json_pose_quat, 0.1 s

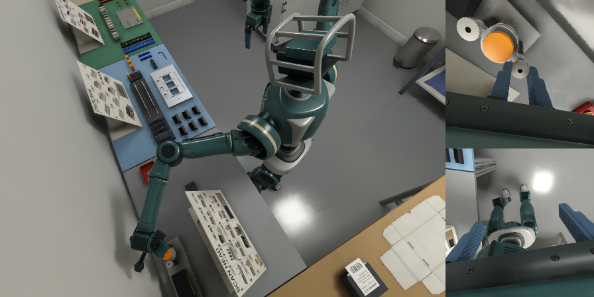R 324 -139 1352, 0 0 -100, 0 -100 0, 110. L 108 736 1031, 0 0 -100, 99 12 0, 24. Base. Camera -145 578 2004, 32 -31 -90, -75 -66 -5
{"right": {"position": [0.324, -0.139, 1.352], "rotation": [0.001, -1.000, 0.000, 0.000], "gripper": 0.110}, "left": {"position": [0.108, 0.736, 1.031], "rotation": [0.001, -0.664, -0.748, -0.001], "gripper": 0.024}, "base": [0.000, 0.000, 0.000]}

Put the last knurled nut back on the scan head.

{"left": {"position": [0.107, 0.736, 1.029], "rotation": [0.001, -0.828, -0.561, -0.001], "gripper": 0.019}}
